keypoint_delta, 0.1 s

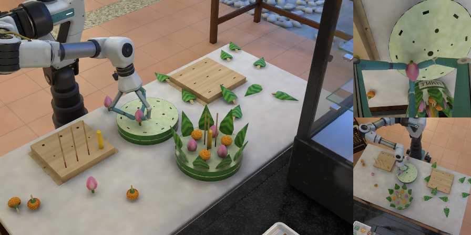R -137 999 1235, 19 97 -12, 96 -16 22, 28, tips 0 -20 166, 18 10 167, -18 10 167. Base. Camera 1056, -1 62 78, 100 1 0

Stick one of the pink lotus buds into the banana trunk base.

R500507500514498502485502496t500505498i493497497m507496497
